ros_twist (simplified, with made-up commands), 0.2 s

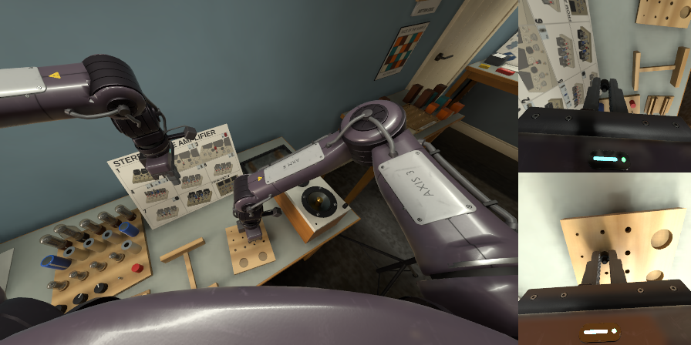R 350 29 855, 0 0 -100, -96 -29 1, 13. L 433 249 1092, 0 0 -100, -96 -30 0, 13. Base. Head 0 52. Camera 131 2 1508, 61 0 -79, 0 -100 0

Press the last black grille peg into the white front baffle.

right_twist: {linear: {x: 0.000, y: 0.000, z: 0.055}, angular: {x: 0.00, y: 0.00, z: 0.00}}
right_gripper: {position: 0.000}
left_twist: {linear: {x: 0.000, y: 0.000, z: 0.000}, angular: {x: 0.00, y: 0.00, z: 0.00}}
left_gripper: {position: 0.000}
cmd_vel: {linear: {x: 0.000, y: 0.000}, angular: {z: 0.00}}
head: {pan: 0.00, tilt: 0.00}
